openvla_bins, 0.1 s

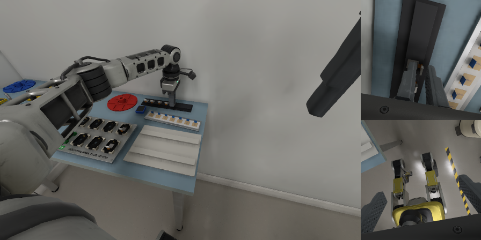R 184 -1 109, 0 74 67, 91 29 -31, 110. L -36 -81 647, 0 74 67, -24 65 -72, 15. Base. Head 25 42. Camera 406, 0 -74 -67

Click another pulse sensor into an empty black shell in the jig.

128 128 128 128 128 128 255 128 128 128 128 128 128 0 128 128 128 128 128
